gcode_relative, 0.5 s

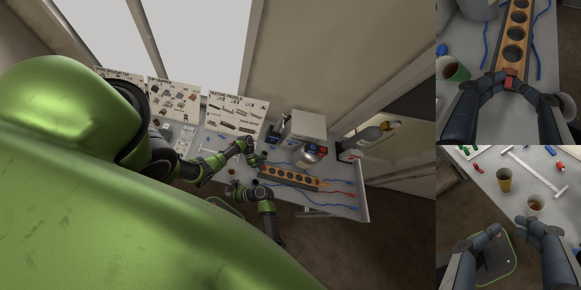R 261 74 125, 21 58 -79, 95 -32 2, 21, tips 0 -20 146, 12 19 147, -12 18 146. L 488 -30 81, 27 -59 -76, -91 -42 1, 8, tips 0 13 146, 12 -11 146, -12 -14 146. Base. Camera 84 36 990, 37 26 -89, 57 -82 0

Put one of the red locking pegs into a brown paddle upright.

T1 G91 G1 X0.0 Y0.0 Z0.0 A0.0 B0.0 C0.0 S21.6
T2 G91 G1 X0.0 Y0.0 Z0.0 A0.0 B0.0 C0.0 S25.7
T2 M100 (thumb) 0.0 10.5 -0.2
T2 M100 (index) 0.0 -11.0 0.7
T2 M100 (middle) 0.0 -10.2 0.2
